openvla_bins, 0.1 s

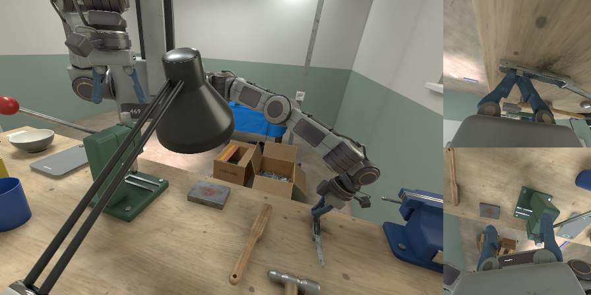R -208 -102 427, -5 90 44, -98 3 -17, 72. L 283 191 620, -39 76 53, -37 39 -84, 0. Base. Camera 1356, 5 -90 -44

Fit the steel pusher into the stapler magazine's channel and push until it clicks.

128 128 128 128 128 128 255 125 115 124 126 130 121 152 128 128 128
